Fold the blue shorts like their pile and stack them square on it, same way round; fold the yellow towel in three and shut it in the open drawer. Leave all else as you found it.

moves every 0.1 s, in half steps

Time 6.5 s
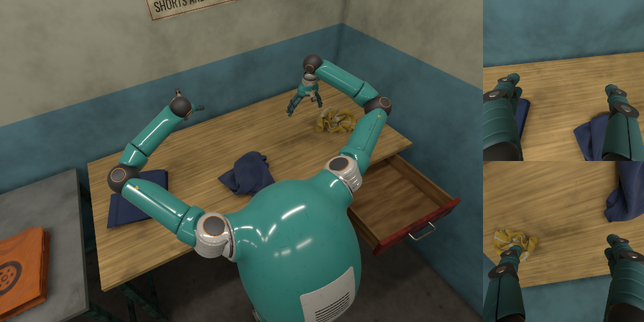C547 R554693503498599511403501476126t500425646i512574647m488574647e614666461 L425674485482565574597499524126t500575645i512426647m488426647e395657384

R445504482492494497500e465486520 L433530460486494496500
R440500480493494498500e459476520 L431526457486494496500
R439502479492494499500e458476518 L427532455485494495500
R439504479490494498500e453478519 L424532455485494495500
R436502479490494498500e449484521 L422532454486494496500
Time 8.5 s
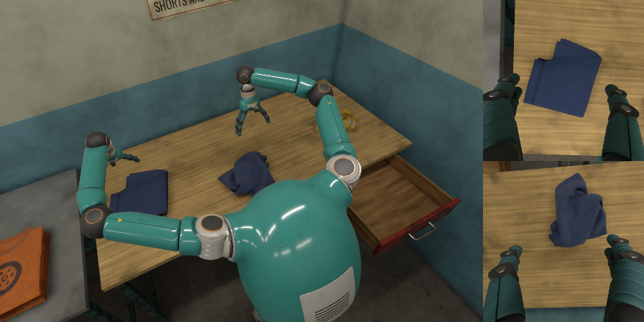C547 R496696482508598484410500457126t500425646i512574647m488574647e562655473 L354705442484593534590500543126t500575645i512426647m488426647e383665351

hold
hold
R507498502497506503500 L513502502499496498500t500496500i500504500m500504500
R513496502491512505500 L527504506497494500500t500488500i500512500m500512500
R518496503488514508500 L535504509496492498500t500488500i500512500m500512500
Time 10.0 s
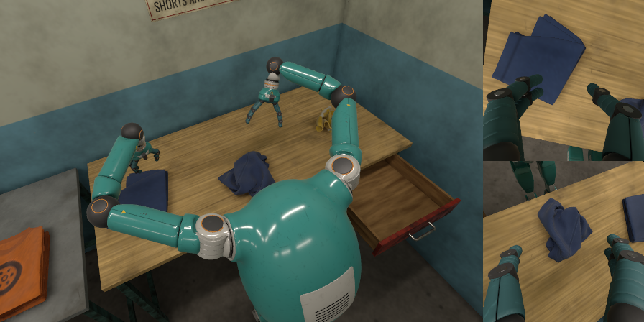C547 R509692484475586456404473501126t500425646i512574647m488574647e584660473 L382709448484596523579498561067t500544646i512461647m488461647e384665360

R528494502482522513500 L553508509496488495500t500501500i500503500m500503500e507494526
R528494505482524513500 L555508511496488495500t500493499i500509499m500509499
R528492505481524511500 L556510512495488494500t500499500i500501500m500501500
R530494503479524513500 L556512512495488494500t500489498i500506499m500506499
R530494503479524513500 L557508514496486495500t500499500i500496500m500496500
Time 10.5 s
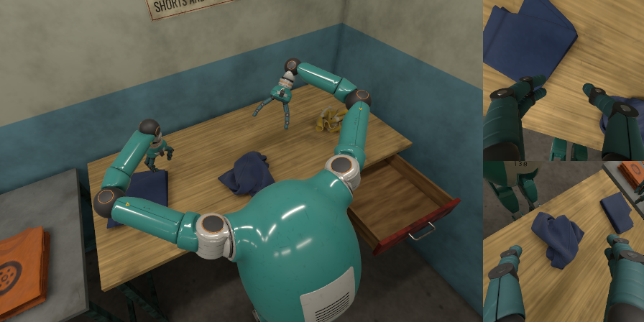C547 R516689485455573449411465528126t500425646i512574647m488574647e598663469 L397712450486598517571498570053t500537645i512466646m488466646e386665367

R530494503479524513500 L559508513495486497500
R530492501479526513500 L559508513493488495500
R530494501479526513500 L557510511495488494500
R530494501481524514500 L557510511496486495500
R531492502481524514500 L559510513496486495500
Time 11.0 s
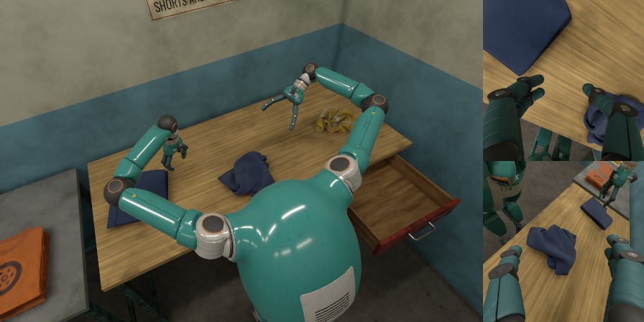C547 R524687485435557450425462555126t500425646i512574647m488574647e612666462 L413714453488599511561499579059t500539646i512462646m488462646e390666378

R531492502479526513500 L559508513496488495500
R528494502479526513500 L559508513496488495500e520496538
R527496500481524511500e543510468 L556508512495488494500
R524496500482520510500e539528474 L549508510496488495500
R523494502485518510500e534538478 L542506509497490497500
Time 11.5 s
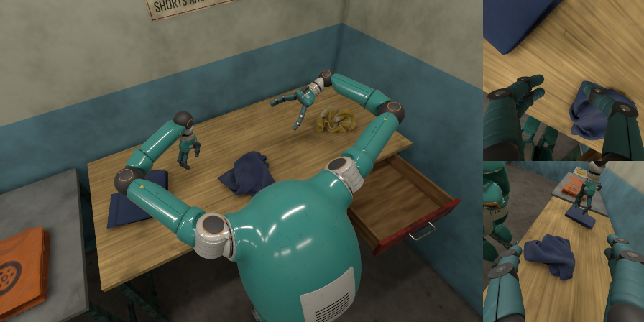C547 R530685485420542457442467574126t500425646i512574647m488574647e624668453 L427716456491599506553499585059t500539646i512462646m488462646e395666388

R520498501485518510500e531544478 L539512508495492497500e509506513
R521494500485518510500e531542475 L538516510497492497500e517508525
R524492500485518510500e532540470 L536520511497492497500
R525498502484520512500e529542472 L536532511497492497500
R525494502484522512500e532538464 L537530513499492496500
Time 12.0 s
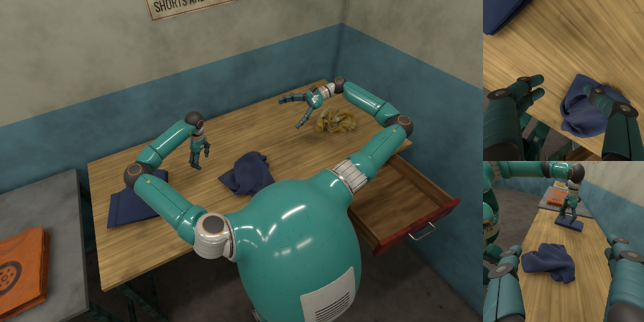C547 R536683486409527468461475589126t500425646i512574647m488574647e632679446 L438723459494600502545501589059t500539646i512462646m488462646e399668395

R524498500481522511500e531540462 L536538511499492496500
R524490500484522512500e526536466 L535526512500494497500
R524496500485520510500e524548466 L535534509497494497500
R523494502485518510500e518548471 L533530511497492497500
R521488500485518510500e513546473 L532520512500494497500
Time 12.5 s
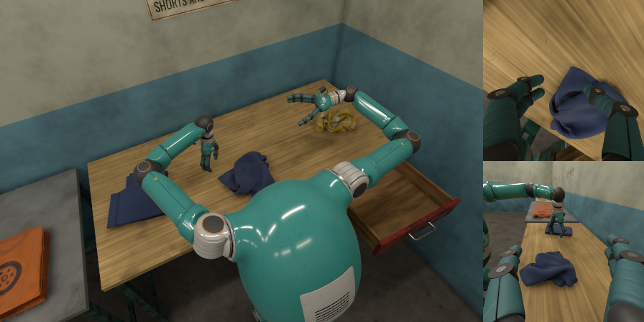C547 R542681487402514483481486597126t500425646i512574647m488574647e639690437 L448730462497600501539501592059t500539646i512462646m488462646e404673401

R518498500485518510500e512554471 L531532508499494496500
R518494500487516509500e509552471 L529526509500494497500
R516496500488516508500e505546475 L526526509500494497500
R516494500488514508500e503542476 L523522509500494497500
R516496500488512508500e502542477 L524522506497496497500
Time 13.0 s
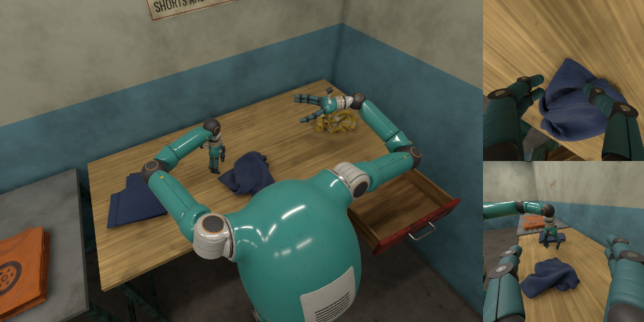C547 R547680487400506495495497600126t500425646i512574647m488574647e641703429 L455737464499600500534500594059t500539646i512462646m488462646e408677405

R508498501494508505500e499528487 L515514502499498498500
R503500500498504501500 L507504502
hold
hold
L498514501
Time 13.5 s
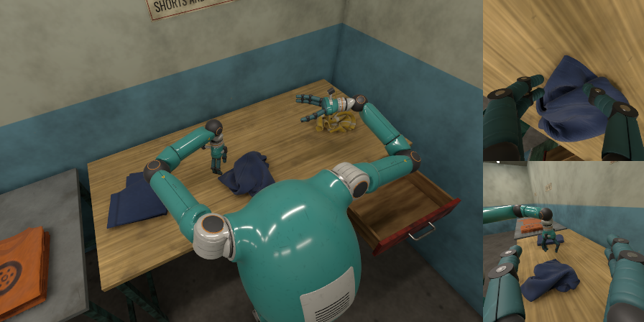C547 R548679487400504499499500600126t500425646i512574647m488574647e642707428 L457739464500600500534500594059t500539646i512462646m488462646e409679407

L498530501
L500542500
L500546500
L500552500
L498554501
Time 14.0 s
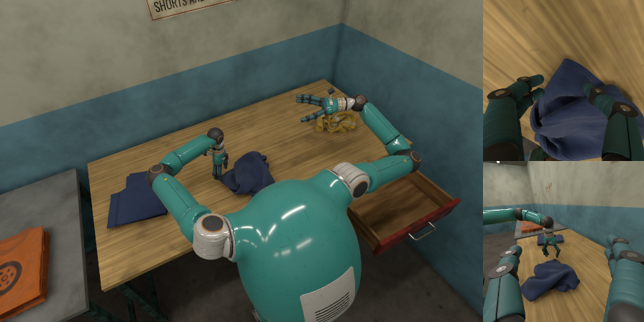C547 R548679487400504499499500600126t500425646i512574647m488574647e642707428 L457751465500600499534501594059t500539646i512462646m488462646e410685407

L498552501
L498548501
L500542500
L500534500
L500520500
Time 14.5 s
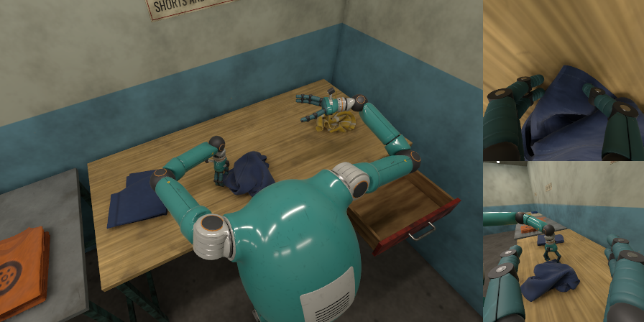C547 R548679487400504499499500600126t500425646i512574647m488574647e642707428 L457763465500600499533500594059t500539646i512462646m488462646e411691407

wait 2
L500500500t500496500i500504500m500504500
Lt500495500i500505500m500505500
Lt500495500
Lt500495500i500505500m500505500
Lt500495500i500505500m500505500
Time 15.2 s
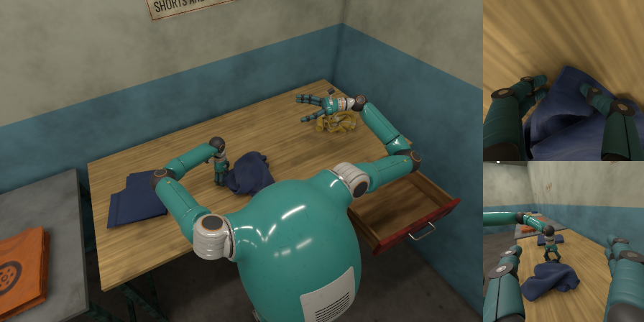C547 R548679487400504499499500600126t500425646i512574647m488574647e642707428 L457763465500600500533500594049t500534646i512468647m488468647e411692407

Lt500495500i500505500m500505500
Lt500494500i500505500m500505500
Lt500494500i500505500m500505500
Lt500494500i500505500m500505500
Lt500494500i500505500m500505500
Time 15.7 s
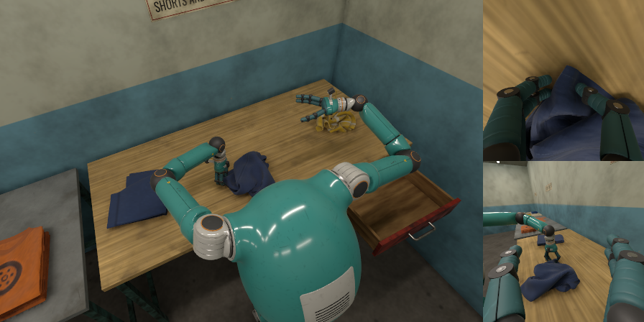C547 R548679487400504499499500600126t500425646i512574647m488574647e642707428 L457763465500600500534500594035t500526646i512475647m488474647e411692407

Lt500494499i500505500m500505500
Lt500494499i500505500m500505500
Lt500494500i500505500m500505500
Lt500495500i500505500m500505500
Lt500495500i500505500m500505500
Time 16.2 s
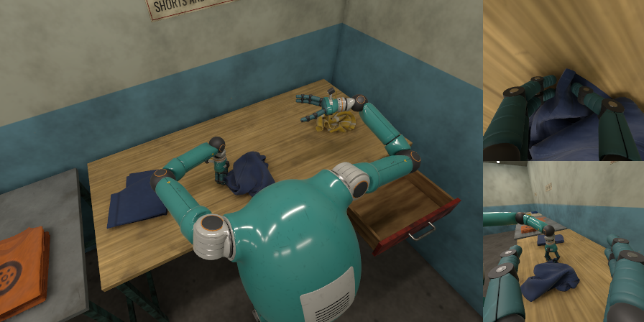C547 R548679487400504499499500600126t500425646i512574647m488574647e642707428 L457763465500600500534500594021t500520646i512482647m488480647e411692407

Lt500494500i500505500m500505500
Lt500494500i500505500m500506500
Lt500494500i500505500m500506500
Lt500493499i500505500m500506499
Lt500493499i500505500m500506499
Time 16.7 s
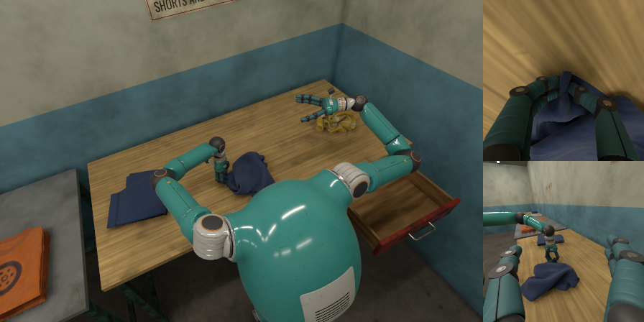C547 R548679487400504499499500600126t500425646i512574647m488574647e642707428 L457763465500600500534500594007t500513646i512489647m488487647e411692407

Lt500493499i500505500m500506500
Lt500494500i500505500m500505500
Lt500494500i500506500m500506500
Lt500499499i500507499m500507499
Li500508499m500508499
Li500508498m500508498
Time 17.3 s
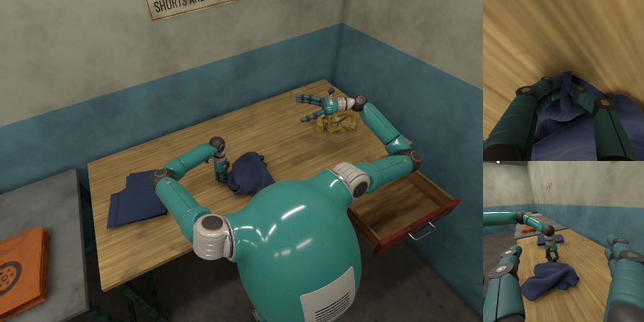C547 R548679487400504499499500600126t500425646i512574647m488574647e642707428 L457763465500600500534500594002t500512647i512493648m488492648e411692407

Lt500496498i500505498
Lt500486495i500509496m500509496
Lt500478489i500515492m500515492
Lt500472485i500520489m500520489
hold
Lm500519490
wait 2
L501482502
L503464500
L504452502
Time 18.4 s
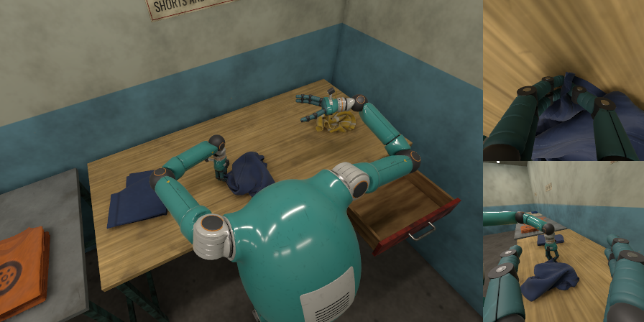C547 R548679487400504499499500600126t500425646i512574647m488574647e642707428 L457759465500600500534500594000t500510646i512495647m488494647e411690407

L504450502
L504446502
L506444500
L504440502
L503436500
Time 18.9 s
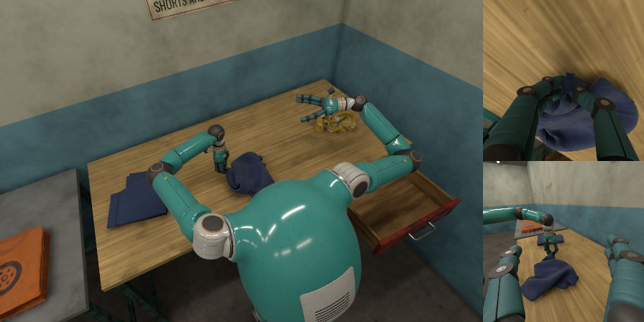C547 R548679487400504499499500600126t500425646i512574647m488574647e642707428 L458744465500600500534500594000t500510646i512495647m488494647e410682407

L504432502
L506430500503500500500
L504430499508504503500
L502426499512508508500
L499424498515510511500
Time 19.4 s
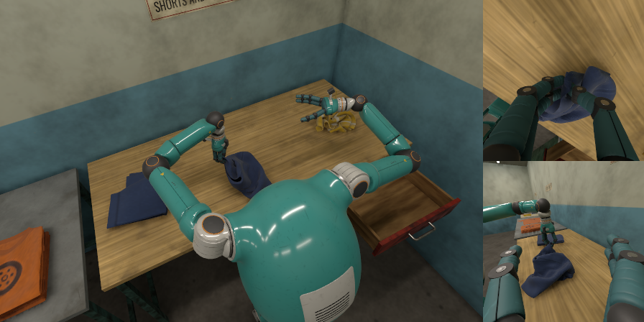C547 R548679487400504499499500600126t500425646i512574647m488574647e642707428 L459725465497600505536496593000t500510646i512495647m488494647e410672407

L499422498519512513500
L500422497522512513500
L499420498520512514500
L499420498519514513500
L499418498522514513500e499450480
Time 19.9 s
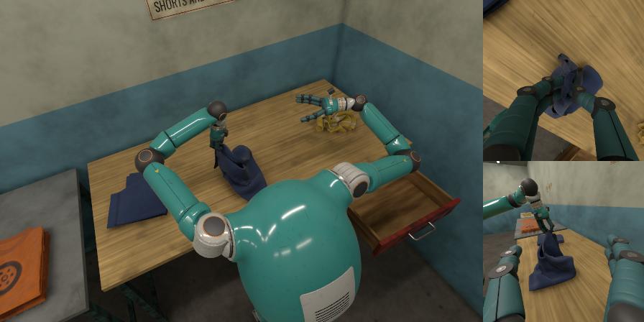C547 R548679487400504499499500600126t500425646i512574647m488574647e642707428 L458704465487596525548484586000t500510646i512495647m488495647e409659403

L500420497520514514500e501448480
L500418497520514514500
L499422498520512514500
R500498500 L497418497522512513500
L500422497522514513500
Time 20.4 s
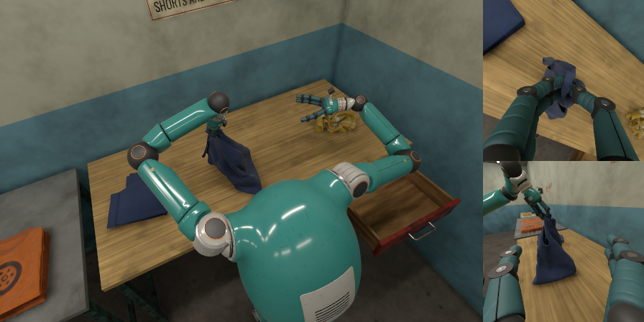C547 R548679487400504499499500600126t500425646i512574647m488574647e642707428 L458682465479587546561475575000t500510646i512495647m488495647e409648397

L499422498522512513500
L499424498519512513500
L497426497519512513500
L497430497519512513500
L499432498518512511500
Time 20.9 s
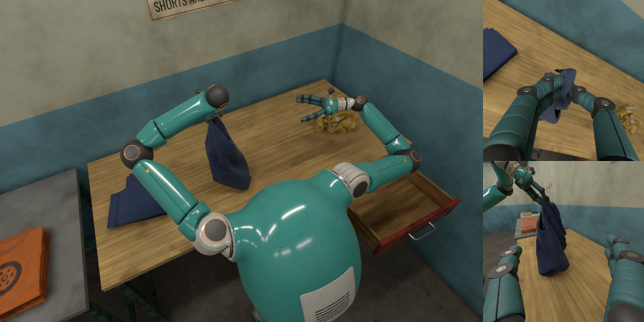C547 R548679487400504499499500600126t500425646i512574647m488574647e642707428 L457663465476575562571471564000t500510646i512495647m488495647e409640392

L499434498518512511500
L497436500518510511500
L499438498516510510500
L499442498516510510500
L499446498515508508500
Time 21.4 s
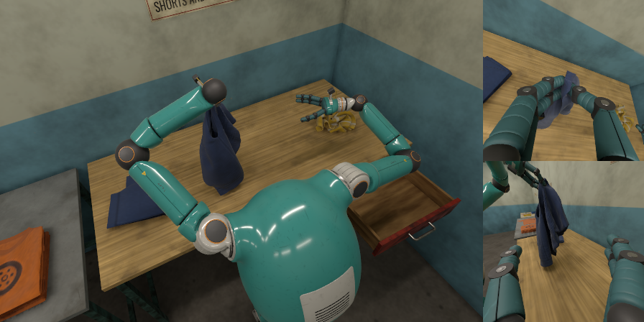C547 R548679487400504499499500600126t500425646i512574647m488574647e642707428 L457644465476560576581469550000t500510646i512496647m488495647e409635387

L499450498514508509500
L499452498512508508500
L499458498511508506500e496490483
L497476500508504503500e497492487
hold
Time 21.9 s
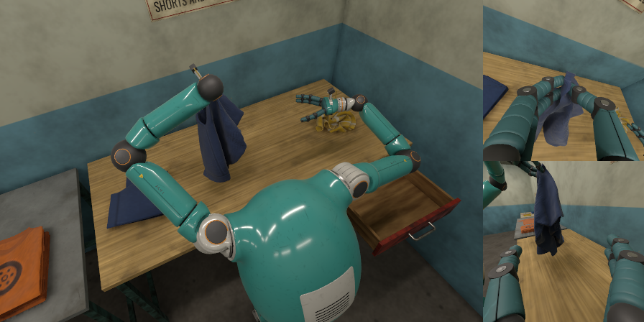C547 R548679487400504499499500600126t500425646i512574647m488574647e642707428 L456633465477550584586470541000t500510646i512496647m488495647e408633384

L500498500
hold
hold
hold
hold
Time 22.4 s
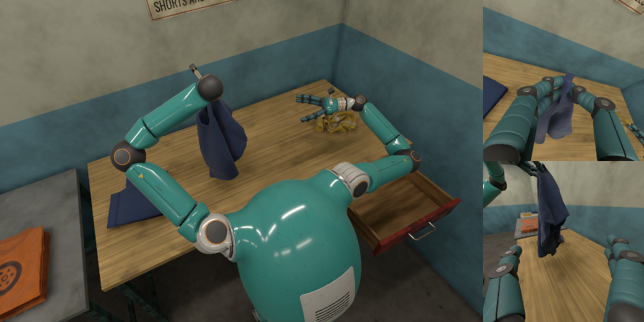C547 R548679487400504499499500600126t500425646i512574647m488574647e642706428 L456633465477550584586470541000t500510646i512496647m488495647e408633383

hold
hold
hold
hold
hold
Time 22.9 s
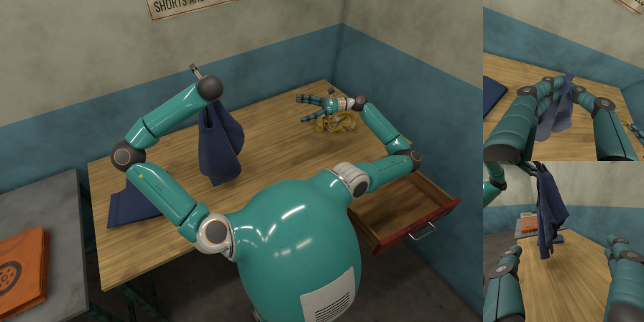C547 R548679487400504499499500600126t500425646i512574647m488574647e642706428 L456633465477550584586470541000t500510646i512496647m488495647e408633383

hold
hold
hold
hold
hold
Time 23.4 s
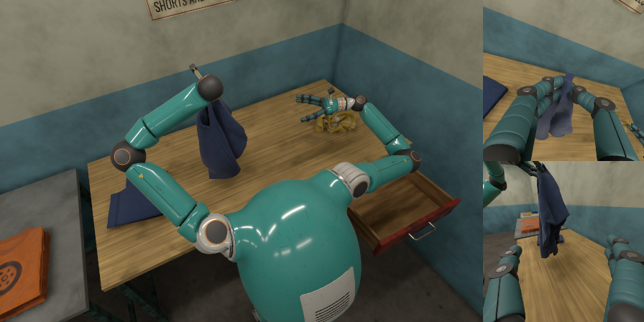C547 R548679487400504499499500600126t500425646i512574647m488574647e642706428 L456633465477550584586470541000t500510646i512496647m488495647e408633383

hold
hold
hold
hold
hold
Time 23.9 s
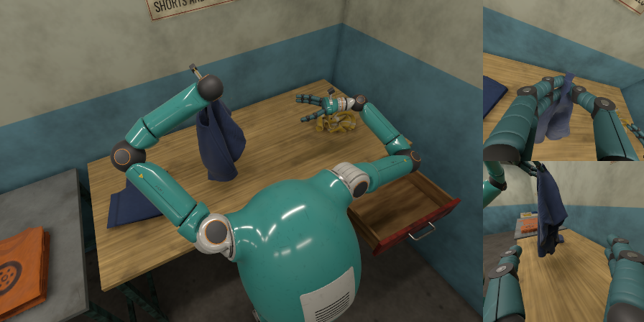C547 R548679487400504499499500600126t500425646i512574647m488574647e642706428 L456633465477550584586470541000t500510646i512496647m488495647e408633383

hold
hold
hold
hold
hold
